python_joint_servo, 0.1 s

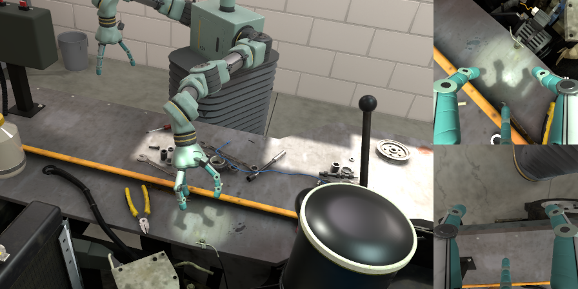R joints 113 25 -96 91 -107 114 117, 507 -107 120, 0 0 -100, 0 100 0, 142, tips 0 -82 147, 71 41 147, -71 41 147. L joints 90 12 69 32 64 95 -51, 641 587 43, 9 44 -89, 93 28 23, 100, tips 0 59 147, 50 -29 147, -50 -29 147. Torso joints 179. Camera 1146 1161 796, -56 -57 -60, -75 65 9
right.servo_j([1.967, 0.442, -1.684, 1.583, -1.873, 1.990, 2.047])
right.gripper.move(0.142)
right.move_thumb(0.000, -0.082, 0.147)
right.move_index(0.071, 0.041, 0.147)
right.move_middle(-0.071, 0.041, 0.147)
left.servo_j([1.567, 0.206, 1.201, 0.562, 1.119, 1.651, -0.887])
left.gripper.move(0.100)
left.move_thumb(0.000, 0.059, 0.147)
left.move_index(0.050, -0.029, 0.147)
left.move_middle(-0.050, -0.029, 0.147)
torso.move(0.179)

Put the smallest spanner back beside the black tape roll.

left.servo_j([1.558, 0.203, 1.205, 0.571, 1.125, 1.642, -0.887])
left.move_thumb(0.000, 0.058, 0.147)
